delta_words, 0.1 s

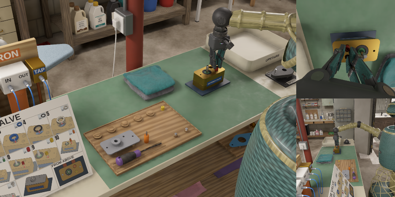R 340 932 1528, 1 100 0, -95 1 -30, 14. Base. Camera 1043, 2 60 80, 100 -3 0

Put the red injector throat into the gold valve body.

R down 5 close 3 B500500500
